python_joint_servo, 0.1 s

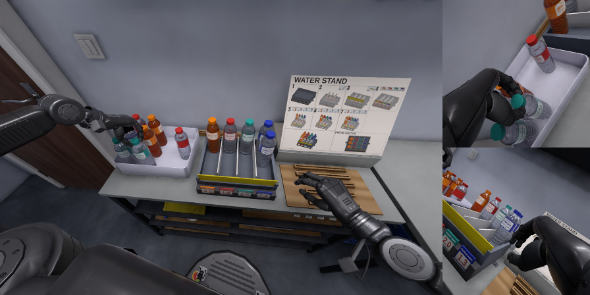R joints 54 76 -88 135 -55 -23 117, 385 -131 151, 52 48 -71, 52 48 71, 16, tips 15 31 124, 24 62 126, 6 62 126, -10 40 66, -21 39 60. L joints 84 102 -83 112 94 -50 -5, 374 480 178, 0 0 -100, -97 23 0, 22, tips 15 -28 124, 24 -64 125, 6 -65 125, -10 -40 62, -21 -39 57. Torso joints 278. Base. Head 19 45. Camera 92 27 587, 63 23 -74, 32 -95 -2
right.servo_j([0.948, 1.332, -1.535, 2.363, -0.961, -0.396, 2.048])
right.gripper.move(0.016)
right.move_thumb(0.015, 0.031, 0.124)
right.move_index(0.024, 0.062, 0.126)
right.move_middle(0.006, 0.062, 0.126)
right.move_ring(-0.010, 0.040, 0.066)
right.move_little(-0.021, 0.039, 0.060)
left.servo_j([1.460, 1.788, -1.447, 1.948, 1.645, -0.881, -0.090])
left.gripper.move(0.022)
left.move_thumb(0.015, -0.028, 0.124)
left.move_index(0.024, -0.064, 0.125)
left.move_middle(0.006, -0.065, 0.125)
left.move_ring(-0.010, -0.040, 0.062)
left.move_little(-0.021, -0.039, 0.057)
torso.move(0.278)
base.move(0.000, 0.000, 0.000)
head.move(0.326, 0.783)

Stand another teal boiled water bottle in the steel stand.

right.servo_j([0.948, 1.332, -1.535, 2.363, -0.963, -0.396, 2.050])
right.move_little(-0.021, 0.040, 0.060)
left.servo_j([1.472, 1.787, -1.415, 1.947, 1.657, -0.922, -0.087])
left.gripper.move(0.007)
left.move_thumb(0.018, -0.057, 0.113)
left.move_index(0.021, -0.048, 0.120)
left.move_middle(0.005, -0.048, 0.119)
left.move_ring(-0.010, -0.040, 0.060)
left.move_little(-0.020, -0.039, 0.054)
